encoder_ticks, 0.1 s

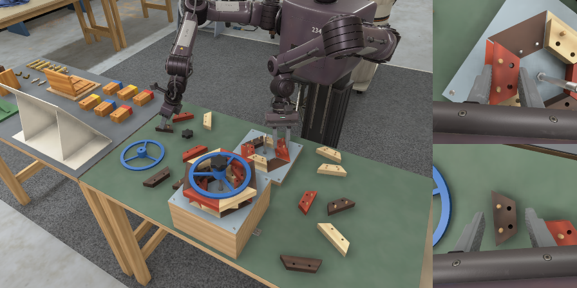R joints 102 43 -122 86 -72 -13 10, 573 -354 44, 22 -34 -91, -84 -54 0, 52. L joints 114 5 -122 124 -75 -3 69, 371 95 59, 28 29 -91, 71 -70 0, 32. Torso joints 710. Base. Camera 1103 593 822, -49 -58 -65, -73 68 -5
3214,2538,663,3029,1233,1897,2163,52,3351,2103,662,3455,1192,2008,2833,32,710,0,0,2048

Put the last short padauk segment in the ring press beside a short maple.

3185,2533,655,3020,1265,1881,2166,52,3358,2086,641,3450,1219,2008,2838,0,711,0,0,2048
